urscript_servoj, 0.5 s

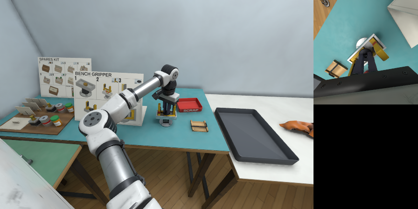R joints -71 94 79 90 86 101 168, 732 243 945, -1 1 -100, 14 99 1, 12. Torso joints 585. Base. Camera 246 42 1390, 70 38 -61, 48 -88 0
servoj([-1.2399, 1.6457, 1.3826, 1.5724, 1.5015, 1.7664, 2.9325])
rq_move(227)
set_torso([0.585])
set_base([0.000, 0.000, 0.0000])

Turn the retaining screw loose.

servoj([-1.2478, 1.7167, 1.4493, 1.5671, 1.4251, 1.7031, 2.1598])
rq_move(254)
set_torso([0.583])
set_base([0.000, 0.000, -0.0004])
